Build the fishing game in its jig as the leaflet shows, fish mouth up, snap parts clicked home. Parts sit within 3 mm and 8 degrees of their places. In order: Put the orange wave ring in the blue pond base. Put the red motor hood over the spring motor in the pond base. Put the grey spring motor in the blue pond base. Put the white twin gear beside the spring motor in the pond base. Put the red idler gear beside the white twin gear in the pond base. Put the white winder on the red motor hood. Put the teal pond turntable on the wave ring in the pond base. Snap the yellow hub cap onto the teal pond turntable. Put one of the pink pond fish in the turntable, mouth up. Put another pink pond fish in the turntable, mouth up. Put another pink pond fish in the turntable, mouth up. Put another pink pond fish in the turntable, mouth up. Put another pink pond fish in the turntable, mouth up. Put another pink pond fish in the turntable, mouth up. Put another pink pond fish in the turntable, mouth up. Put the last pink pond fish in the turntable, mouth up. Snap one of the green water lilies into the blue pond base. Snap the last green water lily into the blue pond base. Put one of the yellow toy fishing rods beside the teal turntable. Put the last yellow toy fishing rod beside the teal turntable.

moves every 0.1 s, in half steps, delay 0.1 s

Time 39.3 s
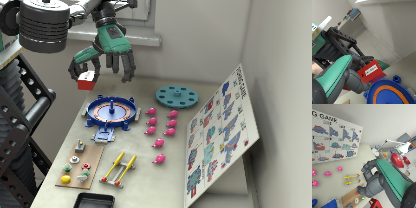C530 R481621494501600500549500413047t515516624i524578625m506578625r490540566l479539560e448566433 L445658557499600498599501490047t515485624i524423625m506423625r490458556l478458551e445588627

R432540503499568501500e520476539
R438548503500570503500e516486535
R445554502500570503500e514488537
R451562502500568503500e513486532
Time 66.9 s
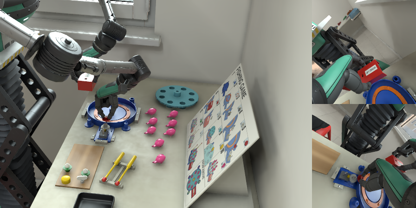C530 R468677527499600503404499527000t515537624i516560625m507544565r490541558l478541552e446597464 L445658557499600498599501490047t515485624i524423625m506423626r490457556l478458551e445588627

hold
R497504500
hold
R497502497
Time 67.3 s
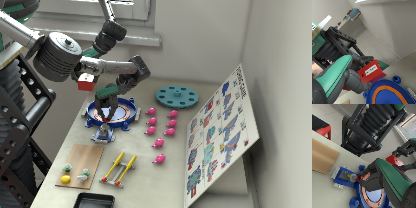C530 R468678527500600503404499527000t515537624i516560625m507544565r490541558l478541552e446597465 L445658557499600498599501490047t515485624i524423625m506423626r490457556l478458551e445588627

R499502499
R500502500
R501502501
hold
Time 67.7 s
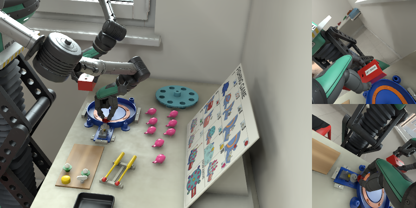C530 R468678527500600503404499527000t515537624i516560625m507544565r490541558l478541552e446597464 L445658557499600498599501490047t515485624i524423625m506423626r490457556l478458551e445588627

hold
hold
R500506500
R500512500
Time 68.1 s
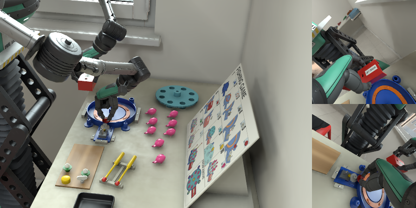C530 R468678527500600503404499527000t515537624i516560625m507544565r490541558l478541552e446597465 L445658557499600498599501490047t515485624i524423625m506423626r490457556l478458551e445588627

R500514500
R500510500
R500506500
hold
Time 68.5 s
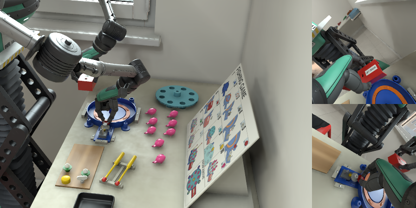C530 R468681527500600503404499527000t516537624i516560625m507544565r490541558l478541552e445598466 L445658557499600498599501490047t515485624i524423625m506423626r490457556l478458551e445588627

hold
R500506500t500503499i501497499
Rt500501500i500500501
R499504499t500499500i500501500
R499498496t500498500i500502500
R497490492t500497500i500503500
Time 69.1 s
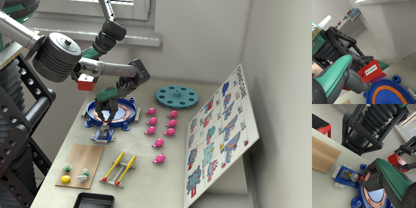C530 R468680527500600503404499527001t516536624i516560625m507544565r490541558l478541552e445598466 L445658557499600498599501490047t515485624i524423625m506423626r490457556l478458551e445588627

R493478482500498500500t500497500i499503500
R483464458500488500500t500490500i499509500m500499503r500500502l500499502
R473456431500478500500t499486500i499512500m500498504r500500504l501498503
R465454410500466500500i500509500m500500507r500499503l501497503
